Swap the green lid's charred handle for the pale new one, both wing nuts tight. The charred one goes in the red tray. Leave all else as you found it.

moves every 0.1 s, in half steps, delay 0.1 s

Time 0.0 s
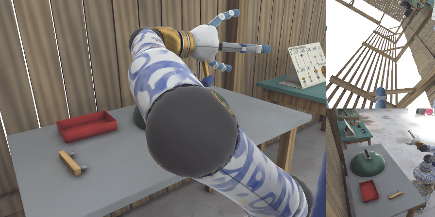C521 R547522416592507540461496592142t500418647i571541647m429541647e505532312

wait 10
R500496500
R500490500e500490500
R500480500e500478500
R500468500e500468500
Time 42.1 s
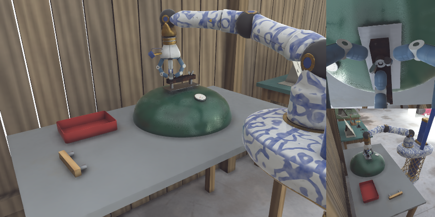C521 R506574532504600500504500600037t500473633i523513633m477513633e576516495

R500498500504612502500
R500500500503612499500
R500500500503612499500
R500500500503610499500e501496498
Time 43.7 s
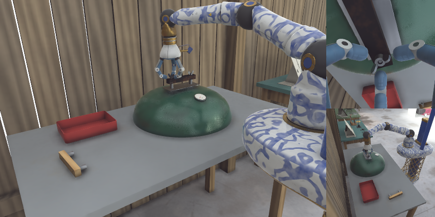C521 R506574532504600501463502407037t500473633i523513633m477513633e576508492

R500498500502612501500
R500498500503612499500
R501500498503604499500
R500500500502564501500
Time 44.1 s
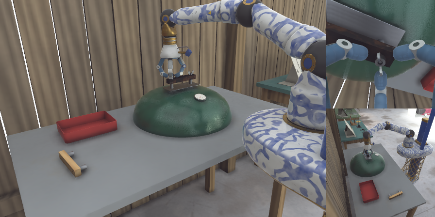C521 R506574532504600500410503457037t500473633i523513633m477513633e575506491

hold
R500500500500502500500
hold
R501500498500500500500t500504500i498498500m502498500
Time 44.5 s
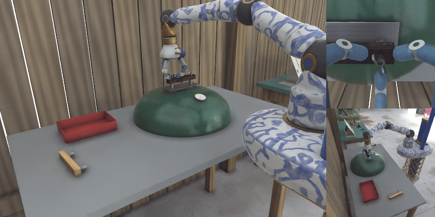C521 R506574532503600501400503495037t500473633i523513633m477513633e574505491

R502500501500506500500t500510500i493496500m507496500
R501500503500508500500t500513500i490494500m511494500
Rt500508500i492496500m508496500
R500500500500498500500t500500498i497499498m503498498
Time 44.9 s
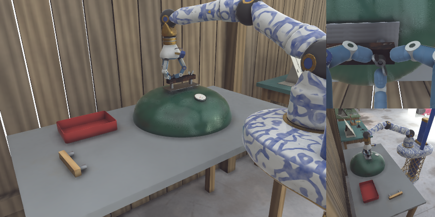C521 R506574532504600501400504498023t500482633i517510633m482510633e574505491

R501500498500494500500t500503497i495497496m505497496
R499500497500490500500t500502498i497498498m504498497
R498498499498474499500t500502500m503499499
R498498499498452499500t500501500
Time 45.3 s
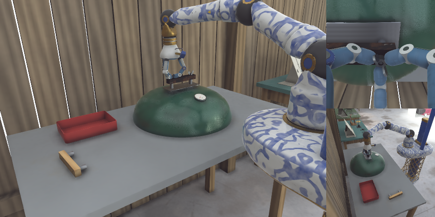C521 R507574532504600501400504494013t500485631i512507630m487507631e574505491

R498498499497422501500i498499499m504500499
R500498500497398501500t500502499i497498499m505500498
R498500499497388501500t500503498i496498498e507516508
R499500497498388499500i496497497m506500497
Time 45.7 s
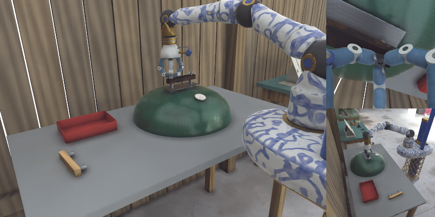C521 R506574532504600500418503443012t500485632i512507631m487506632e574507492

R501500498498388499500t500503498i495497496m506499496
R499500497497386501500
R499498497497386501500t500504498i494497496m506499497
R500498500497388501500i494497497
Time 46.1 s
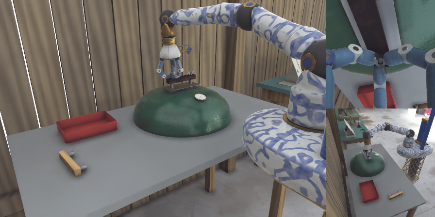C521 R506574532504600500490500401011t500486631i512506631m488505630e575510493

R501498498497388501500t500504499
R501498498497386501500i494496496m505500498
R501500498497386501500
R499500497497386501500e504516506
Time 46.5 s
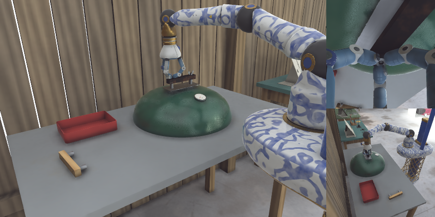C521 R506574532504600500560498420010t500487631i512507631m489505631e576511494

R501500498497388501500i493495495
R501500498497388501500i493496496
R501500498498386499500i493495495
R501500498497386501500m505500498
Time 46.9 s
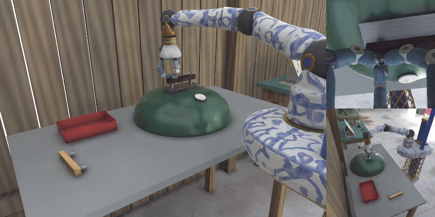C521 R506574532503600500600497504009t500488631i512507631m489506631e577514495

R500500500497388501500
R500500500497388501500
R500500500498386499500
R500500500498386499500
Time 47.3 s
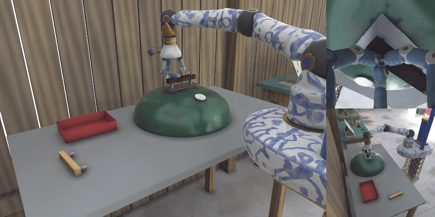C521 R507574532503600500570497571009t500488631i512508631m489506631e577515495

R500500500496386500500e496514503
R502500501496396500500
R500500500498434499500
hold
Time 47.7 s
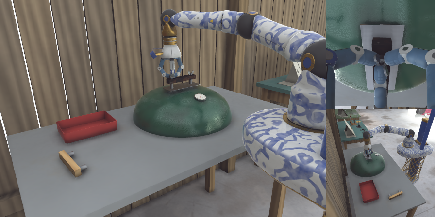C521 R507574532503600500484501599009t500488631i512507631m489506631e577517496

R500496500t500501499i494496496m504501499
R500492500i493495495m505500498
R498488499500500500500t500500499i495496496m503501499
R498482499i494496496m502501499
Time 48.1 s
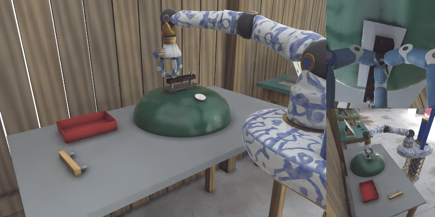C521 R507573532504600500474501597010t500487632i512507631m489506631e577517496

R499474497
R500472500
R500482500
hold
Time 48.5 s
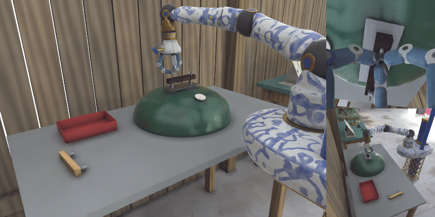C521 R507568532504600500474501597010t500487631i512507631m489506631e576515495

hold
hold
R530492499500516500500
R563484499502534501500
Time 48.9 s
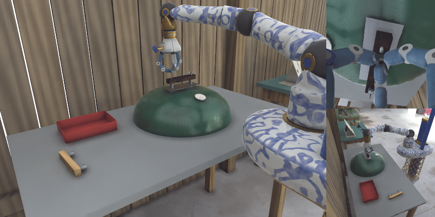C521 R507568532504600500475501597010t500487631i512507631m489506631e576514495

R595480497502554501500i493496495
R615484496500570500500t500502499i492496494m503501499e620478509
R627488495500578500500t500503499i492495494e626480501
R629490496501580498500m504500499
